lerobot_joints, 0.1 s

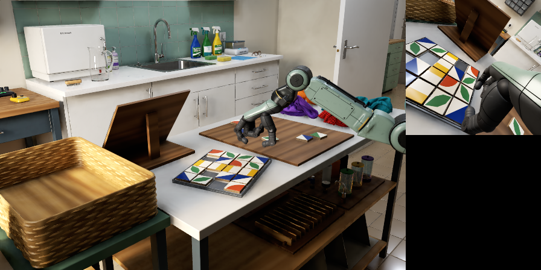R joints -34 5 116 0 -83 6, 490 303 57, -3 6 -100, 88 48 0, 30, tips 21 22 130, 22 90 132, 8 52 89, -13 49 79. Torso joints 673. Base. Camera -402 1028 488, 82 -48 -32, -51 -86 -2
{"j1.pos": -33.9, "j2.pos": 4.5, "j3.pos": 115.9, "j4.pos": -0.3, "j5.pos": -83.2, "j6.pos": 6.4, "grip.pos": 26, "thumb_x.pos": 21.3, "thumb_y.pos": 22.0, "thumb_z.pos": 130.4, "index_x.pos": 21.6, "index_y.pos": 90.4, "index_z.pos": 131.9, "middle_x.pos": 8.2, "middle_y.pos": 52.1, "middle_z.pos": 88.8, "ring_x.pos": -13.4, "ring_y.pos": 48.6, "ring_z.pos": 78.7, "t1.pos": 672.7, "forward.pos": 0.0, "left.pos": 0.0, "turn_left.pos": 0.0}

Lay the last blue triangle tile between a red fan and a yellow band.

{"j1.pos": -28.2, "j2.pos": 2.1, "j3.pos": 119.0, "j4.pos": 1.1, "j5.pos": -84.1, "j6.pos": 2.6, "grip.pos": 26, "thumb_x.pos": 21.2, "thumb_y.pos": 22.1, "thumb_z.pos": 130.4, "index_x.pos": 21.6, "index_y.pos": 90.6, "index_z.pos": 131.9, "middle_x.pos": 8.2, "middle_y.pos": 52.1, "middle_z.pos": 89.0, "ring_x.pos": -13.4, "ring_y.pos": 48.6, "ring_z.pos": 79.8, "t1.pos": 672.7, "forward.pos": 0.1, "left.pos": 0.0, "turn_left.pos": 0.0}
